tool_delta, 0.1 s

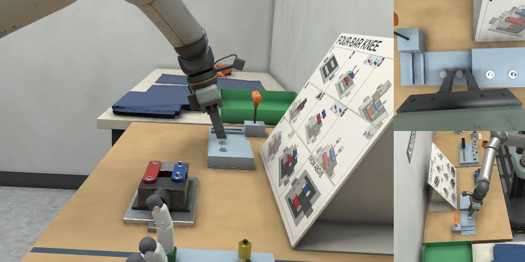R 65 255 958, 35 94 1, 2 0 -100, 29. Camera 282, 1 25 97, 100 -4 0

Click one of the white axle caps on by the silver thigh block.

R499500502500500500500
